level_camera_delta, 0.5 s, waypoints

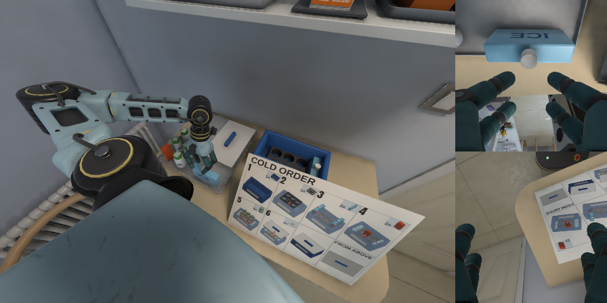R 396 237 -51, 0 100 0, -70 0 72, 112, tips 19 -66 131, 19 66 131, -19 66 131, -19 -66 131. L -100 481 297, -11 97 -20, 87 0 -50, 32, tips 19 24 131, 19 -24 131, -19 -25 131, -19 25 131. Base. Head 46 53. Camera 625, 0 80 60, 100 0 0

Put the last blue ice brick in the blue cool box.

R500500500500500500500 L498543501500501501500t500500500i500499500m500500500r500500500 B500500500 E500500
